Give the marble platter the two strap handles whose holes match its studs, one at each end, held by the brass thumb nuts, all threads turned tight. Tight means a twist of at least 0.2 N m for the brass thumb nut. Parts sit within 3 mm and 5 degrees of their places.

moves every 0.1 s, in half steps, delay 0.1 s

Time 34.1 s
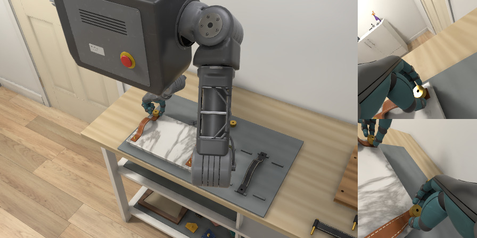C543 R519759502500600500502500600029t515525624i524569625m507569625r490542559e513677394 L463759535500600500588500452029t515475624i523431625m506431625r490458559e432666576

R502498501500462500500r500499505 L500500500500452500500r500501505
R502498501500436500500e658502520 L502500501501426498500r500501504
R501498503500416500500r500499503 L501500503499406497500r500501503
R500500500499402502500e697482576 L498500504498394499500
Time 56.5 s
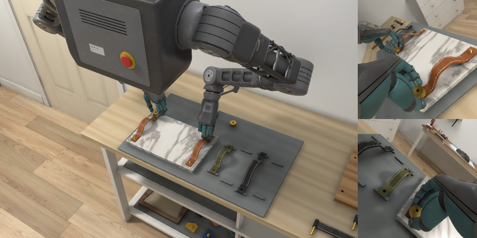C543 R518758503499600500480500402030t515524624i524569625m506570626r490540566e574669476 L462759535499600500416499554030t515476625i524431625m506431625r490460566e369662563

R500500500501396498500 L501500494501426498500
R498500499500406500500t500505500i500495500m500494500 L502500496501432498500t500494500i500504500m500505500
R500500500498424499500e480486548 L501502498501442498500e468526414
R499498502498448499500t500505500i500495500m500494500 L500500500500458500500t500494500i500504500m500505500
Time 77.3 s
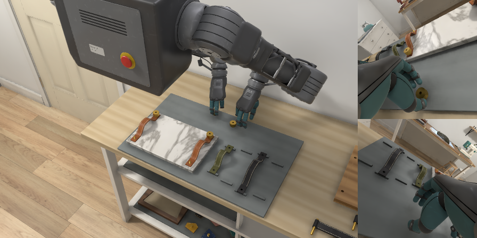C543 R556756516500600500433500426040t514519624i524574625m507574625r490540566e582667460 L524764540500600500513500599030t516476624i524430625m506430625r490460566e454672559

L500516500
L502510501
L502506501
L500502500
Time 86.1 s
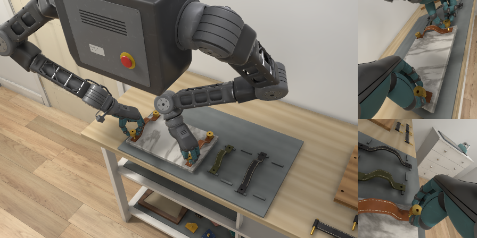C543 R498755472500600500555500417020t515529624i524564625m506566625r490541559e563679477 L442754503500600500403499475020t515472625i524437625m506437625r490458559e347659526

Le488492444
Le492492442
Le493492440
Le496492442
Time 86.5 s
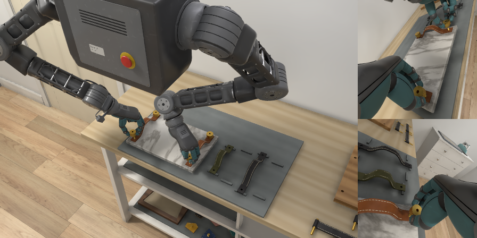C543 R498755472500600500555500417020t515529624i524564625m506566625r490541559e563678477 L443754503499600500403499475020t515472625i524437625m506437625r490458559e345657515

hold
Le499496475
Lt500492498i500503499m500503499
hold
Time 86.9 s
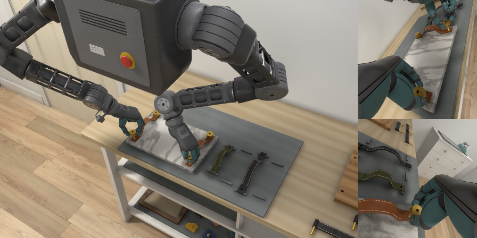C543 R498755472500600500555500417020t515529624i524564625m506566625r490541559e563679477 L443754504499600500403499475020t515472625i524437625m506437625r490458559e344656509

hold
hold
L502500501501500498500
R500500500
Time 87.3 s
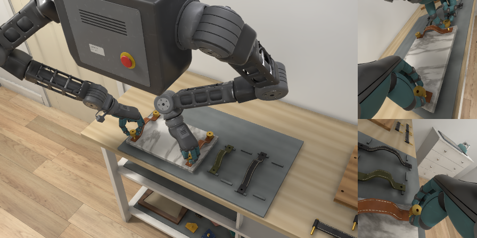C543 R498755472500600500555500417020t515529624i524564625m506566625r490541559e563679477 L443754503500600500403499475020t515472625i524437625m506437625r490458559e344656509

R500504500 L503502499
R500508500 L504504500
R500510500 L504506500
R500510500 L502508501
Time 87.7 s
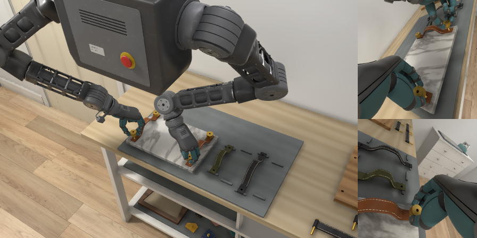C543 R498756472500600500555500417020t515529624i524564625m506566625r490541559e562679477 L443755504500600500403500475020t515472625i524437625m506437625r490458559e345657508

R500508500 L500510500
R500506500 L500508500
L500506500
L497506501
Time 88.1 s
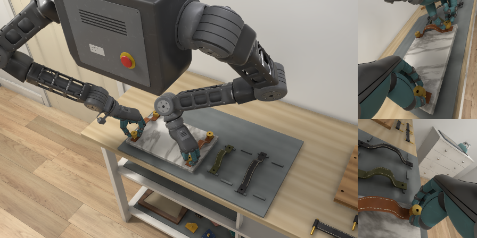C543 R498758472500600500555500417020t515529624i524564625m506566625r490541559e562679477 L443757504500600500403500475020t515472625i524437625m506437625r490458559e345658508

hold
hold
L498502499
L498500499
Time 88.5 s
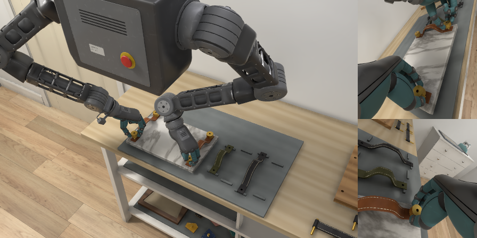C543 R498758472500600500555500417020t515529624i524564625m506566625r490541559e562679477 L443757504501600500403501475019t515471624i524437625m506437625r490458559e345658508

L498496499
L499492502
L499492502
L500494500
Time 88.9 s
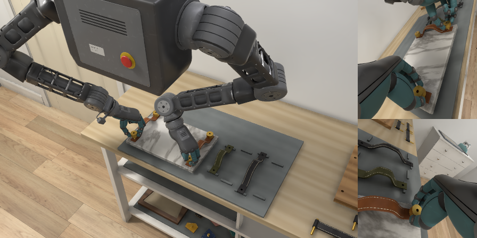C543 R498758472500600500555500417020t515529624i524564625m506566625r490541559e562679477 L443756504500600500403500475020t515471624i525437625m506437625r490458559e345657508

L501496498
Rt500505499m500496499
hold
hold
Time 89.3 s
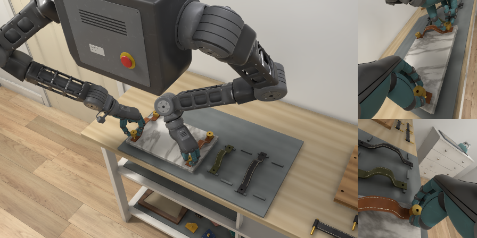C543 R498758472500600500555500417020t515529624i524564625m506565625r490541559e562679477 L443755504500600500403500475020t515471624i525437625m506437625r490458559e345657508

hold
L500500500
L500502500
L498506499
L500508500
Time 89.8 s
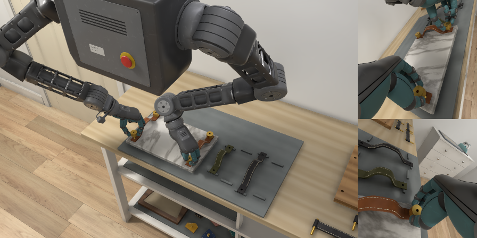C543 R498758472500600500555500417020t515529624i524564625m506565625r490541559e562679477 L443756503500600500403500475020t515471624i525437625m506437625r490458559e345657508

L500508500
L500508500
hold
Lt502492499
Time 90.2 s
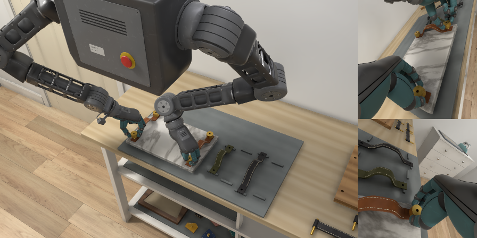C543 R498758472500600500555500417020t515529624i524564625m506565625r490541559e562679477 L443757503500600500403500475020t515471624i525437625m506437625r490458559e345658507

hold
L500500500
hold
Rt500507498m499496498 Lt500490497i499505499m500505498
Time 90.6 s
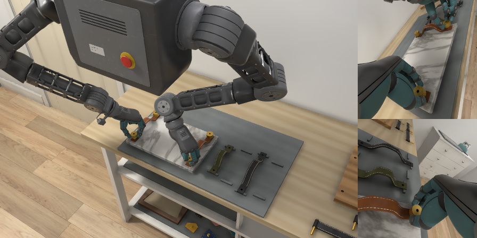C543 R498758472500600500555500417020t515529624i524564625m506565625r490541559e562679477 L443757503500600500403500475020t516471625i525437625m506437625r490458559e345658507

R500502500t500511498i500496499m499494498r500501498 L500502500t501487496i498507498m500506497r500500499
R500504500500502500500t501511497 L498504499500502500500t501486496r500500498
R500504500500514500500t501511497i500495499m500494498r500501498 L500504500501518498500r500499498
R500502500500530500500i499495499r500501498 L502500501501538498500
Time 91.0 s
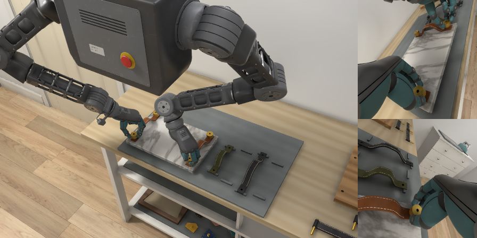C543 R498758472500600500554500416019t515530624i524564625m506565625r490542557e562679476 L443758503500600500403500476019t515471625i524437625m506437625r490458557e346658510

R502500501500548500500m500493497 L503498499500558500500
R503500499500562500500 L503500499500570500500e524506642
R503500499500570500500 L500500500500572500500e530502621
R501500498500572500500 L500500500500568500500e533500598
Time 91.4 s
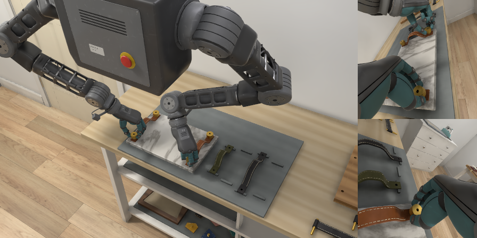C543 R498758472500600500521500402019t514530624i524563626m506565625r490543556e568679467 L443758503501600501402501518019t516471625i524437625m506437624r490457557e349660535

R501498498500572500500 L498500499499566502500e537502582
R500498500500572500500 L497500501499568502500e538504571
R500500500500568500500 L498500499500570500500
R500500500500566500500 L498500499500574500500
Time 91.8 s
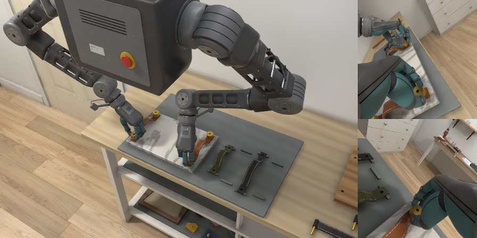C543 R498758472500600500470500405019t514530624i524563626m506565625r490543556e573677455 L443758503501600500421500562019t516471625i524437625m506437625r490457557e357660551

R500500500502568501500 L500500500499586502500t499487496r500500499
R500500500502570501500 L500500500499600502500e573532551
R500498500502570501500 L500500500499610502500
R500498500500570500500 L500500500499614502500
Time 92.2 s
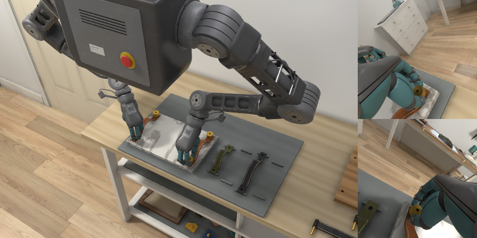C543 R499758472500600500428500430019t514530624i524563626m506565625r490543556e578673441 L442758503501600500474500596019t515471624i524437625m506437625r490457556e372666562

R500500500500570500500 L502498501499616502500
R500500500500572500500 L502498501500618500500
R500498500502572501500 L501500498502618501500
R500500500502572501500 L501500498502616501500
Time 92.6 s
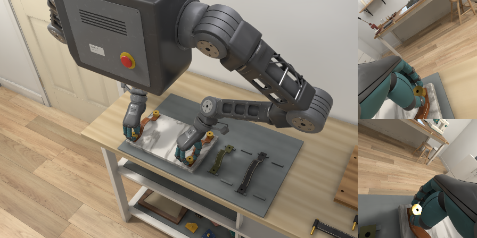C543 R499758471501600499403500474019t514530624i524563626m506565625r490543556e580667428 L442758503501600499554501584019t514471624i524437625m506437625r490457556e393675566

R498500499502568501500 L503498499501616503500e622524507
R498500499500566500500 L503500499501616503500
R500498500500564500500 L503500499502616501500e618510493
R499498502502558501500t503510498i499494498m500494498 L501500498502614501500
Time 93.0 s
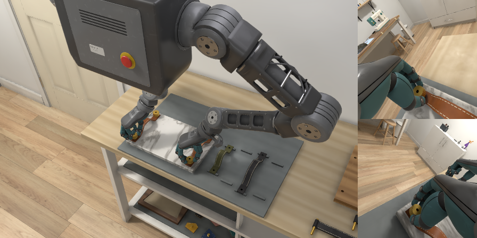C543 R499759471500600500403500522019t514530624i524563626m506565625r490543556e578663416 L442758504499600499598501518019t515471624i524437625m506437624r490457556e417678567

R499500502502546501500 L501500498500596500500
R500500500500534500500 L501498498500572500500
R500500500500520500500 L501498498500542500500
hold
